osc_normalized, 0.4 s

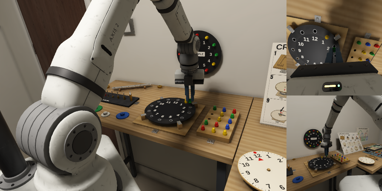R 552 272 75, 0 0 -100, 72 -70 -1, 9. Base. Camera 84 -344 475, 35 83 -43, 89 -44 -13

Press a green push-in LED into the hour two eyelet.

[0.004, 0.000, -0.092, 0.000, 0.000, 0.000, 1.00, 0.000, 0.000, 0.000]
